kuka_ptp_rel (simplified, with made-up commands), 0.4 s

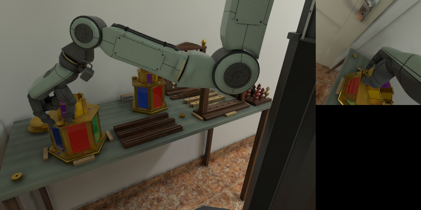R joints -4 -3 114 1 -72 -22, 551 45 155, 8 -19 -98, 93 37 0, 14, tips 19 32 148, 22 78 150, 8 52 85, -13 50 75. Torso joints 753. Base. Camera 201 469 423, 14 -89 -43, -99 -15 -1

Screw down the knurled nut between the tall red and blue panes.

GRIP(1.4)
SET_thumb({thumb_x -14.8, thumb_y 10.7, thumb_z 0.0})
SET_index({index_x 15.0, index_y -9.5, index_z 0.0})
